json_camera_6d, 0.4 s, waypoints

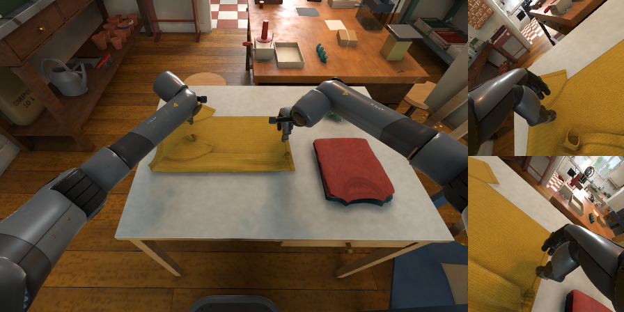R 173 -82 764, -1 61 80, 0 -80 61, 36, tips 17 20 124, 26 73 124, 6 73 124, -15 73 121. L -158 -150 812, 0 61 79, -1 79 -61, 36, tips 17 -21 124, 26 -73 125, 6 -73 124, -15 -73 121. Base. Head 0 52. Camera 1354, 0 -60 -80
{"right": {"position": [0.173, -0.082, 0.764], "rotation": [-1.000, -0.003, -0.005, 0.000, -0.795, 0.606], "gripper": 0.036, "thumb": [0.017, 0.020, 0.124], "index": [0.026, 0.073, 0.124], "middle": [0.006, 0.073, 0.124], "ring": [-0.015, 0.073, 0.121]}, "left": {"position": [-0.158, -0.150, 0.812], "rotation": [1.000, 0.005, -0.006, -0.008, 0.792, -0.610], "gripper": 0.036, "thumb": [0.017, -0.021, 0.124], "index": [0.026, -0.073, 0.125], "middle": [0.006, -0.073, 0.124], "ring": [-0.015, -0.073, 0.121]}, "base": [0.000, 0.000, 0.000], "head": [-0.001, 0.906]}

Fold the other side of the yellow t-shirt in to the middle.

{"right": {"position": [0.174, -0.094, 0.752], "rotation": [-1.000, -0.003, -0.003, 0.000, -0.795, 0.606], "gripper": 0.036, "thumb": [0.017, 0.021, 0.124], "index": [0.026, 0.073, 0.125], "middle": [0.006, 0.073, 0.124], "ring": [-0.015, 0.073, 0.121]}, "left": {"position": [-0.158, -0.164, 0.799], "rotation": [1.000, 0.005, -0.005, -0.007, 0.792, -0.610], "gripper": 0.035, "thumb": [0.017, -0.021, 0.124], "index": [0.026, -0.073, 0.125], "middle": [0.006, -0.073, 0.125], "ring": [-0.015, -0.072, 0.121]}, "base": [0.000, 0.000, 0.000], "head": [0.001, 0.906]}
